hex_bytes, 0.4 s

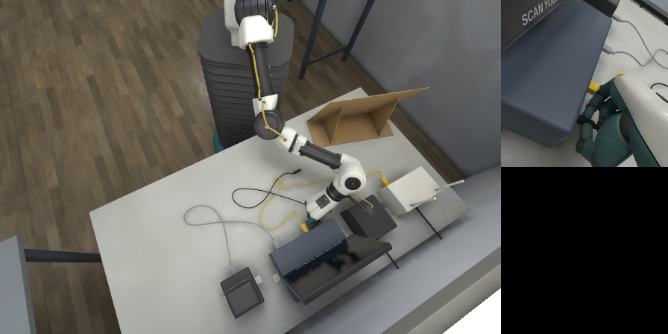R 247 853 151, 8 98 -17, -89 0 -46, 0, tips 15 38 105, 18 57 108, 7 45 63, -10 43 55, -22 42 51. Base. Camera 1682, 1 92 39, 100 -1 0

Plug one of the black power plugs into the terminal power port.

8297F5808800800800FFF800800800800800800800800800800800800800800800800800800
